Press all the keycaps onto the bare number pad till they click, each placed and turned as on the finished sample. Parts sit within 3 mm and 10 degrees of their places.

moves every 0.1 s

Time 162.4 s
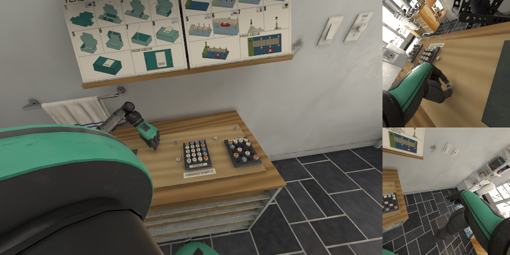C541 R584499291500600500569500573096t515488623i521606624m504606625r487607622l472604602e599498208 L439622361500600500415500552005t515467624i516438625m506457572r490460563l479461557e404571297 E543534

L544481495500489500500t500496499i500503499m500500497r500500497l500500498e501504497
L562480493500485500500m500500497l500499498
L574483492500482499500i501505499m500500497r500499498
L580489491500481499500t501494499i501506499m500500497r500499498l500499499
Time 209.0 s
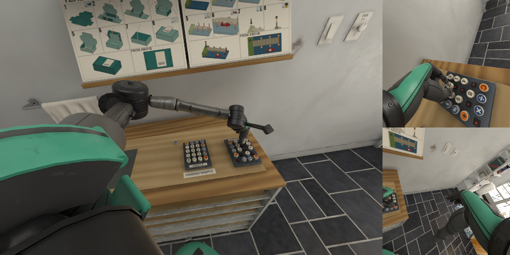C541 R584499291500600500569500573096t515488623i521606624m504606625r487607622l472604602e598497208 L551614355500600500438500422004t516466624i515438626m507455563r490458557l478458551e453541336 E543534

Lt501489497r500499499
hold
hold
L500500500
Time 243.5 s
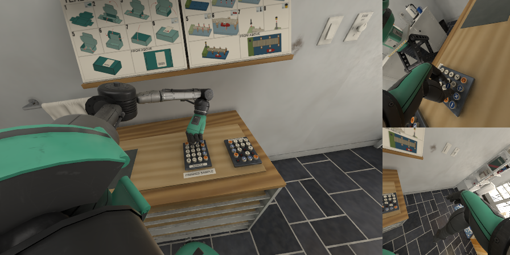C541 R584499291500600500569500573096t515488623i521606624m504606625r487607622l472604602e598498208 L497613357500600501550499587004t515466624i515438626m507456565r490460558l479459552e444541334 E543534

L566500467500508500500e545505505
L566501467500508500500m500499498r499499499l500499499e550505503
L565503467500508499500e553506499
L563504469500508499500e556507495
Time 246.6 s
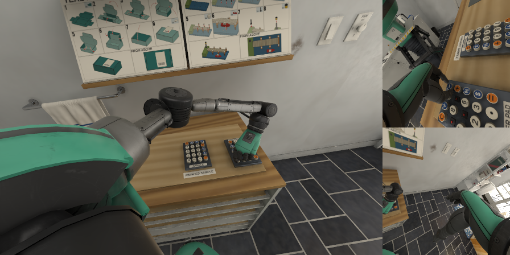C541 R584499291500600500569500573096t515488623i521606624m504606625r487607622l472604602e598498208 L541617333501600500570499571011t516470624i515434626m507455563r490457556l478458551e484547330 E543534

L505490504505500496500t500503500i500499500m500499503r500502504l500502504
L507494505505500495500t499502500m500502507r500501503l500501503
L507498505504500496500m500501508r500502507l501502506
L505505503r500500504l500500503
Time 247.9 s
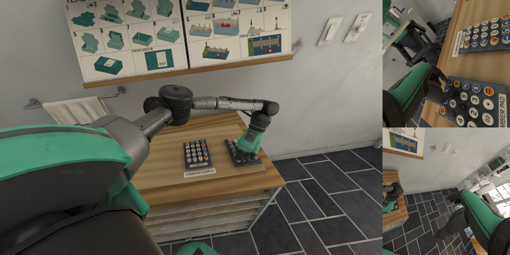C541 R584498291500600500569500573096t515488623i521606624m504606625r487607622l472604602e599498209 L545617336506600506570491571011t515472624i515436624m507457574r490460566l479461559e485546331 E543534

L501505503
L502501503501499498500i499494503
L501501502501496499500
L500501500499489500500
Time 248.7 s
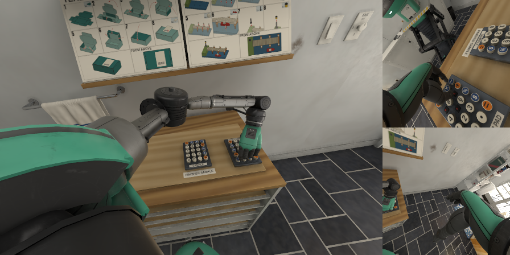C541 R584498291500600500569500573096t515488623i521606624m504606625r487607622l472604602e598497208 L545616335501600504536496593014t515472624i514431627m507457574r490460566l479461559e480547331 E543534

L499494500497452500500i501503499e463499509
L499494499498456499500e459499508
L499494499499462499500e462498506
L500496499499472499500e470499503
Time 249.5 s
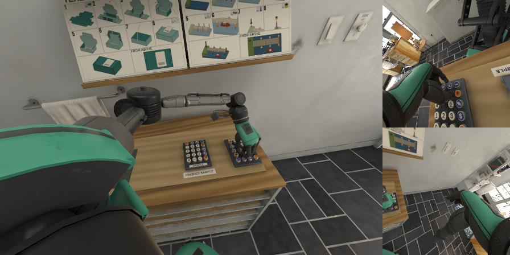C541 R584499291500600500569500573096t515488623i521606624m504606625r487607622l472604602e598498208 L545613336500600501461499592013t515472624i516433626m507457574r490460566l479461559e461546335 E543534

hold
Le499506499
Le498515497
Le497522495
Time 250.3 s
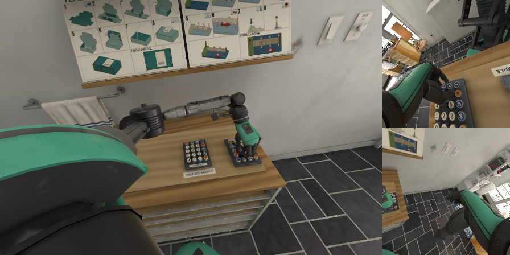C541 R584499291500600500569500573096t515488623i521606624m504606625r487607622l472604602e598497208 L545613335500600500461500592013t515472624i516433626m507457574r490460566l479461559e460559332 E543534

Le504525489
Le505526488
L500499500e507526487
Le509526486
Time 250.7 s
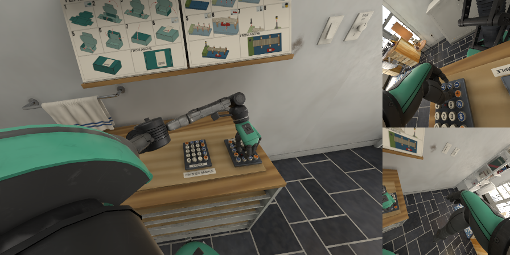C541 R584498291500600500569500573096t515488623i521606624m504606625r487607622l472604602e598497208 L544613336500600500461500592013t515472624i516433626m507457574r490460566l479461559e462569327 E543534

L501499500e511524484
L501499500501501500500e513523483
Le515522481
Le513519484
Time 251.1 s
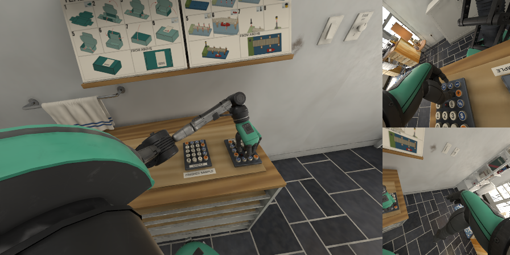C541 R584499291500600500569500573096t515488623i521606624m504606625r487607622l472604602e598498208 L545613336501600500462500592013t515472624i516433626m507457574r490460566l479461559e467579321 E543534

L500500499
hold
hold
hold
hold
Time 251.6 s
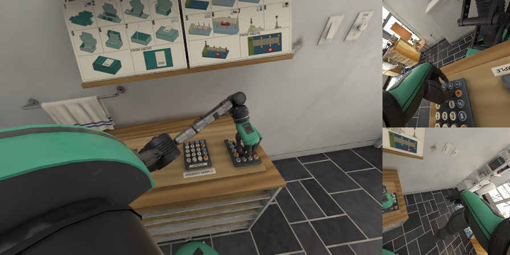C541 R584498291500600500569500573096t515488623i521606624m504606625r487607622l472604602e598497208 L545613335500600501462500592013t515472624i516433626m507457574r490460566l479461559e469581318 E543534

L496500500500499500500
L490500501500497500500e486499502
L474500502500494500500e468500503
L458499503500491500500e451502500
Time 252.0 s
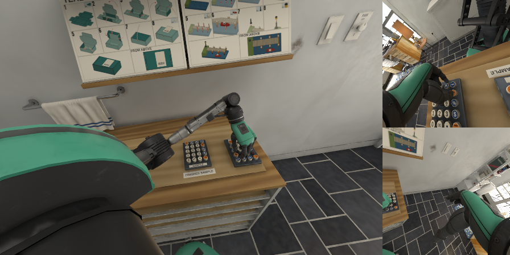C541 R584499291500600500569500573096t515488623i521606624m504606625r487607622l472604602e598497208 L538613336500600501457499590013t515472624i516433626m507457574r490460566l479461559e463581319 E543534

L440500503499487500500
L429500504499485499500
L422500504499484500500
L422500504500484500500e423484475
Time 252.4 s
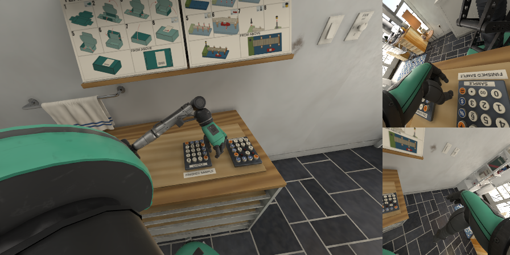C541 R584498291500600500569500573096t515488623i521606624m504606625r487607622l472604602e598497208 L510613338501600501439500579013t515472624i516433626m507457574r490460566l479461559e434580315 E543534

L424499504500484501500e431482469
L426500505499484500500e442486462
L425500506499484500500e455495456
L423500506499483501500
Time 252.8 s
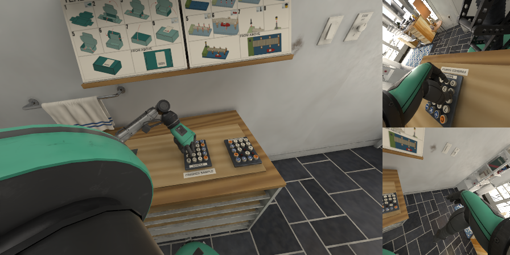C541 R584499291500600500569500573096t515488623i521606624m504606625r487607622l472604602e598498208 L480613341502600501423501563013t515472624i516433626m507457574r490460566l479461559e410575300 E543534

L422501506500483501500
L421501506500483501500
L420502506499483501500e481495461
L420502506499482501500e482489468
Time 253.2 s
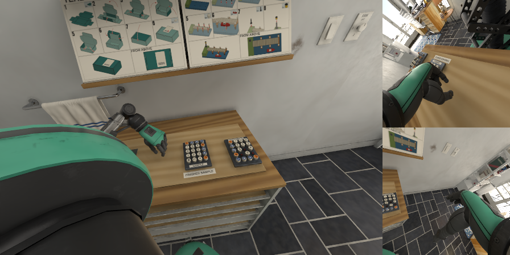C541 R584499291500600500569500573096t515488623i521606624m504606625r487607622l472604602e598498208 L448613343501600501410501543013t515472624i516433626m507457574r490460566l479461559e401576282 E543534

L420502507499482501500e485488474
L420502506499483501500e486485479
L419501506499483501500e488484485
L419502506500483501500e491487491
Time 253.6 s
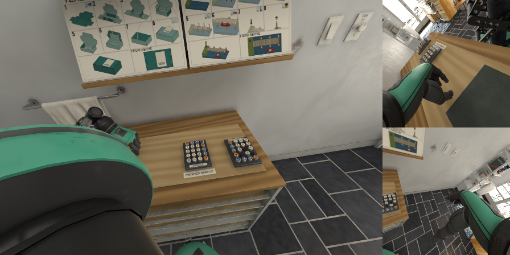C541 R584499291500600500569500573096t515488623i521606624m504606625r487607622l472604602e598498208 L417613346501600501402500521013t515472624i516433626m507457574r490460566l479461559e395570274 E543534

L419503505500482500500e495492498
L419504505500482500500e496491505
L419505505499482501500e496487513
L421507505499483501500e497483522
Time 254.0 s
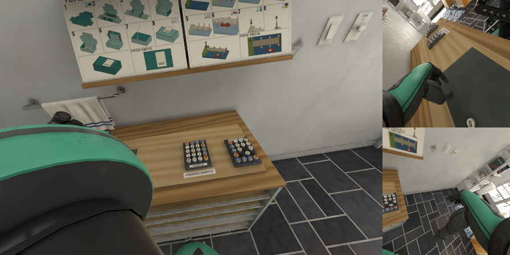C541 R584499291500600500569500573096t515488623i521606624m504606625r487607622l472604602e598497208 L385614349501600501400501497013t515472624i516433626m507457574r490460566l479461559e393566276 E543534

L430509503499485501500
L441509502500487501500
L460507500500491501500
L478505499500495501500
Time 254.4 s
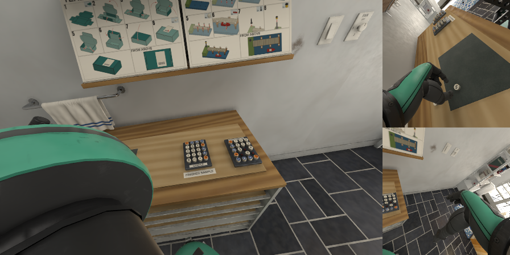C541 R584499291500600500569500573096t515488623i521606624m504606625r487607622l472604602e599498208 L365616350501600501402501482013t515472624i516433626m507457574r490460566l479461559e393559287 E543534

L491504498
hold
hold
hold
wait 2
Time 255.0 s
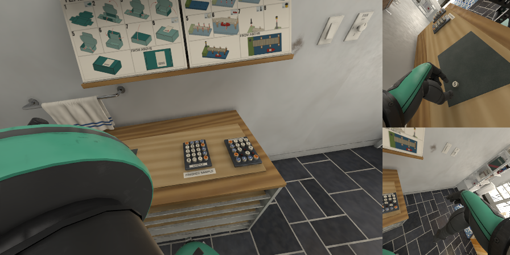C541 R584499291500600500569500573096t515488623i521606624m504606625r487607622l472604602e598498208 L364617350500600501402500481013t515472624i516433626m507457574r490460566l479461559e394558289 E543534

L505507497
L509514494500501500500
L508518493
L504517496
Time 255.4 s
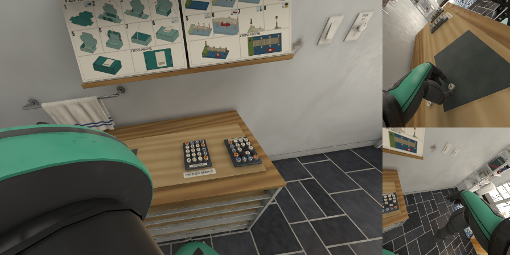C541 R584499291500600500569500573096t515488623i521606624m504606625r487607622l472604602e598498208 L366622348500600501402500482013t515472624i516433626m507457574r490460566l479461559e393561286 E543534

L501514499
L500509500
L500504500
hold
Li499500500
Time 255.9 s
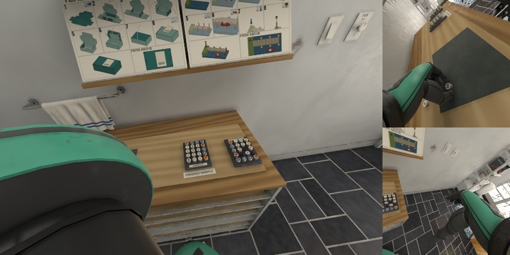C541 R584499291500600500569500573096t515488623i521606624m504606625r487607622l472604602e598498208 L367625348500600501402500482012t515472624i515434625m507457574r490460566l479461559e394563286 E543534

hold
hold
L500500501t500495500i500505500
hold
Lt500495500i501506500
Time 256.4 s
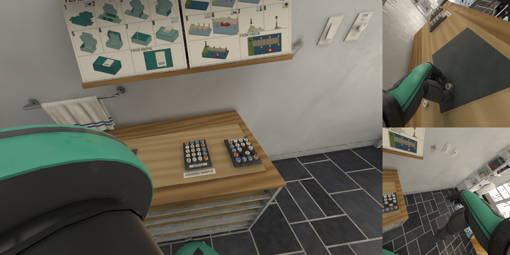C541 R584499291500600500569500573096t515488623i521606624m504606625r487607622l472604602e598498208 L367625348500600501402500482007t515469625i515436626m507457574r490460566l479461559e394562286 E543534

L499500500t500495500i501506500
L499495500t500497499i501505499
L500490500t500493498i501509497m500500498r500500498l500500499
L504488500500501500500t501489496i502512495m500500497r500500497l500500497
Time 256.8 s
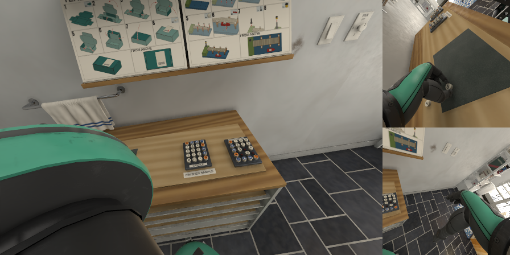C541 R584499291500600500569500573096t515488623i521606624m504606625r487607622l472604602e598497208 L367623348500600501402500482006t515468625i515439626m507457573r490460565l479461559e394562286 E543534

L511489500500502500500t501490497i501508497m500500497l501500497
L527486500500504500500t501494498i501504499m500500497r500500497
L544481500500506500500t500496499m500500497r500500497l501499498
L562479499500508499500i500504499m500500497e499512471
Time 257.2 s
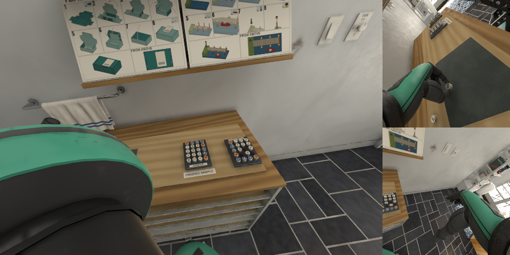C541 R584499291500600500569500573096t515488623i521606624m504606625r487607622l472604602e598497208 L379617348499600501401499488006t515468624i516438626m507456569r490460561l479460555e393565278 E543534

L574482499500510499500t500495498i500506498m500500497r500499498l500499498e501511476
L581489499500511499500t501493498i501507498
L582495499499511499500t501492498i501508498m500499498r500499498l500499498
L582498500499511499500t501491498i501508498m500499498r500499498
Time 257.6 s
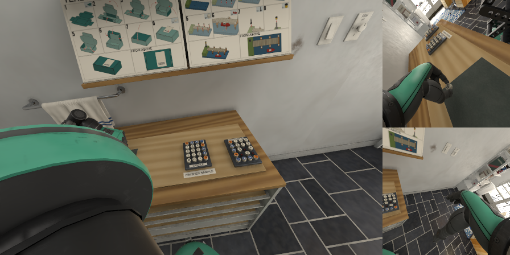C541 R584499291500600500569500573096t515488623i521606624m504606625r487607622l472604602e598498208 L410613348499600500400499503006t515468624i515438625m507456566r490459559l479459553e394570271 E543534

L582499500500511499500t501490497i501510497m500500497r500499498l500499498
L583500500500511498500m500500497r499499498
L583500499500512498500e506503521
L582499499500512499500r499499498l500500499e506499528
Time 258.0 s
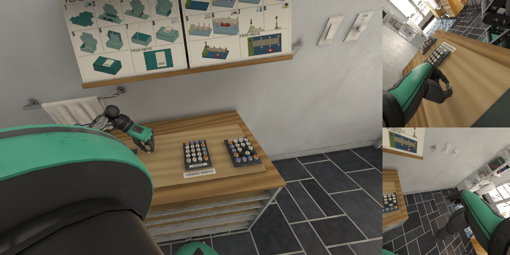C541 R584499291500600500569500573096t515488623i521606624m504606625r487607622l472604602e598498208 L439613348500600500401500517006t515467624i515438625m507456563r490458557l479458552e397573276 E543534

L581499499500511499500e508497535
L581500500500511499500e511495542
L581500500500511499500e515490549
L579499501501511499500
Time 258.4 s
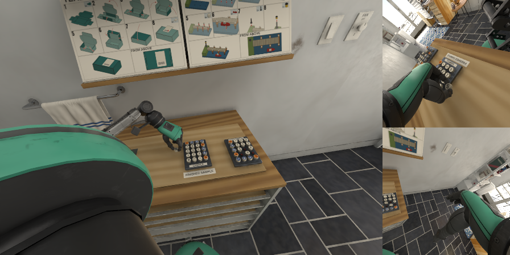C541 R584498291500600500569500573096t515488623i521606624m504606625r487607622l472604602e598498208 L475612347499600500406499534006t515467624i515438625m507455563r490458556l478458551e401570292 E543534

L575499500501510499500
L566500501500509499500
L557500502500507499500e533498537
L553500503501506499500e543524523
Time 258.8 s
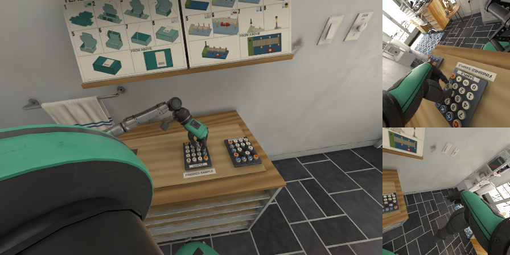C541 R584499291500600500569500573096t515488623i521606624m504606625r487607622l472604602e598497208 L498612347499600500411499545006t515467624i515438625m507455563r490458556l478458551e412564312 E543534

L561501502501508499500e557537519
L571501502500509499500e569533520
L577501502501510499500
L579503502501511499500
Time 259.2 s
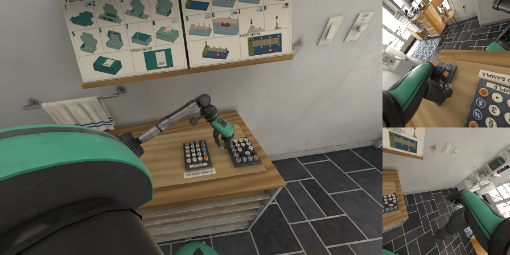C541 R584499291500600500569500573096t515488623i521606624m504606625r487607622l472604602e598498208 L529613347500600500418500557006t515467624i515438625m507455563r490458556l478458551e438577319 E543534

L572504501501510499500
L561504501501508500500
L541504502501505500500
L523503502501503499500
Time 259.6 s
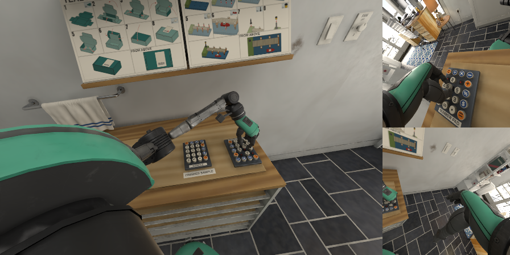C541 R584499291500600500569500573096t515488623i521606624m504606625r487607622l472604602e598498208 L551615347499600500425500566006t515467624i515438625m507455563r490458556l478458551e464577322 E543534

L508502502
Lt501493499i501508498r500499500
L499500500500500500500t501497500i501505499m499500501r500500501l500500501
Li501504499m499500502r500500502
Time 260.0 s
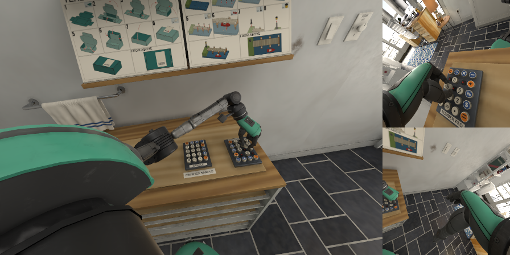C541 R584499291500600500569500573096t515488623i521606624m504606625r487607622l472604602e598498208 L553615347500600500425500566007t516469625i515438626m506456563r490457557l478458551e467576322 E543534

L500500500m500500503r500501502l501501502
Lt500495499m500500503r500501502l501501502
hold
hold
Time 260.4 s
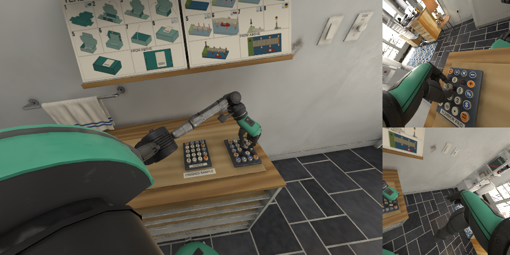C541 R584499291500600500569500573096t515488623i521606624m504606625r487607622l472604602e598498208 L553615347500600500425500566007t516468625i516438626m506456566r490459559l478459553e467576322 E543534

L499503500500502500500
L499507499500504500500
L499511499500504500500
L500512500
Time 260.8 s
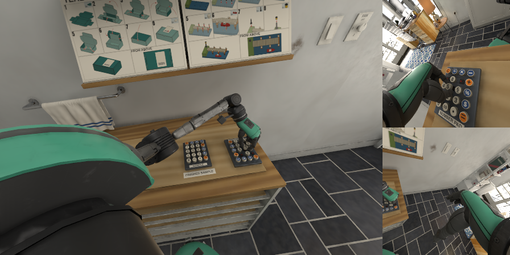C541 R584499291500600500569500573096t515488623i521606624m504606625r487607622l472604602e598498208 L553618347500600500428500569007t516468625i516438626m506456566r490459559l478459553e468577322 E543534

L500510500
L500507500
hold
L500502500t501494498r500500501
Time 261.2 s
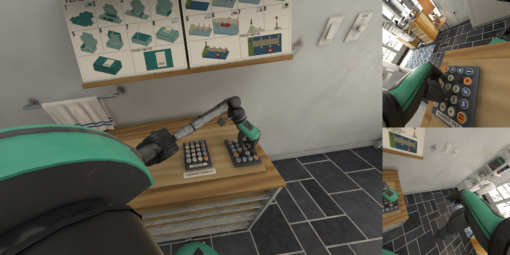C541 R584499291500600500569500573096t515488623i521606624m504606625r487607622l472604602e599498208 L553620347500600500428500569007t516469625i516438625m506456566r490459559l478459553e468577321 E543534

Lt501493498i500506499
Lt501492498i501507498m500500499r500499499
Lt501491498i501508498m500500498r500499498l500499499
Lt500490497i501509497r500499497l500499498
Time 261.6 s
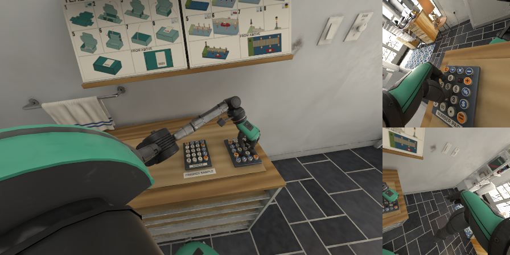C541 R584499291500600500569500573096t515488623i521606624m504606625r487607622l472604602e598498208 L553621347500600500428500569006t516468625i516439625m506456565r490458558l478459553e468577321 E543534

Lt500489497i501509497m500499498
hold
Ll500500499
L500500500t500495499i500505499
L500499500t501500500i500500501m500501501l500500501
Lt500501500i500499500l500500501
L500498500t500502500i500499500
